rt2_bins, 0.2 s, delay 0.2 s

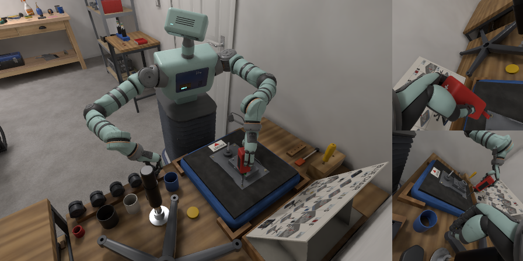R 536 -334 190, 0 0 -100, 34 94 0, 0, tips 10 36 103, 18 41 105, 3 42 105. L 685 -9 244, 0 -3 -100, -89 45 -1, 34, tips 22 -14 104, 19 -62 105, 3 -59 105. Base. Camera 1110 -380 839, -72 29 -64, 40 92 -3

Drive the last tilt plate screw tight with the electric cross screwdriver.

0 128 128 128 128 128 128 254 128 128 128 128 128 128 128 128 128 129 128 130 128 128 151 190 127 130 130 128 127 128 128 128 128 128 128 128
